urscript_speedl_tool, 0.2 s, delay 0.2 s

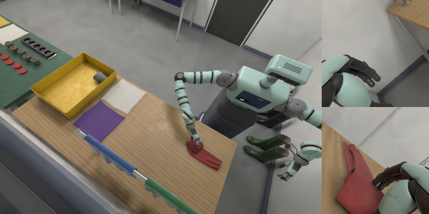R 342 1002 332, 15 91 -38, 32 -41 -85, 60, tips 12 3 105, 18 75 105, 3 76 105. L 783 860 128, 0 100 0, 46 0 89, 40, tips 13 -13 104, 18 -66 105, 3 -66 105. Base. Camera 1832, 8 85 52, 100 -10 0

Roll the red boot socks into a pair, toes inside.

speedl(in_tool([-0.001, -0.001, 0.004, -0.14, 0.00, 0.00]), a=5) # right
rq_move(106) # right
set_thumb([0.000, 0.000, 0.000]) # right
set_index([0.000, -0.008, 0.000]) # right
set_middle([0.000, -0.020, 0.000]) # right
speedl(in_tool([0.000, 0.000, 0.000, 0.00, 0.00, 0.00]), a=5) # left
rq_move(127) # left
set_thumb([0.000, 0.000, 0.000]) # left
set_index([0.000, 0.000, 0.000]) # left
set_middle([0.000, 0.000, 0.000]) # left
set_base([0.000, 0.000, 0.00])
